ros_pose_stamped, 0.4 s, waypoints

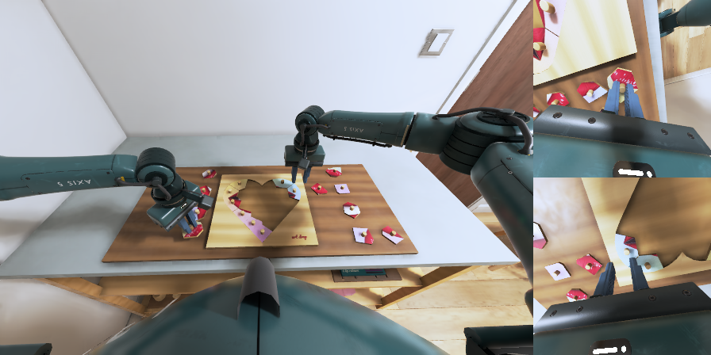R 530 -125 81, 0 0 -100, 2 100 0, 27. L 370 198 70, 0 0 -100, -86 51 0, 11. Base. Camera 111 -2 501, 71 -2 -70, -3 -100 0
right_pose: {position: {x: 0.5302, y: -0.1250, z: 0.0815}, orientation: {x: 0.010, y: 1.000, z: 0.002, w: 0.000}}
right_gripper: {position: 0.0265}
left_pose: {position: {x: 0.3703, y: 0.1984, z: 0.0700}, orientation: {x: -0.495, y: 0.869, z: 0.003, w: 0.000}}
left_gripper: {position: 0.0108}
base: {forward: 0.0000, left: 0.0000, turn_left: 0.000}

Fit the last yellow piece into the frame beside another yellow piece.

right_pose: {position: {x: 0.5969, y: -0.2357, z: 0.0879}, orientation: {x: 0.243, y: 0.970, z: 0.003, w: 0.000}}
left_pose: {position: {x: 0.4925, y: 0.0893, z: 0.0766}, orientation: {x: -0.321, y: 0.947, z: -0.001, w: 0.002}}
left_gripper: {position: 0.0000}
base: {forward: 0.0000, left: -0.0001, turn_left: 0.000}
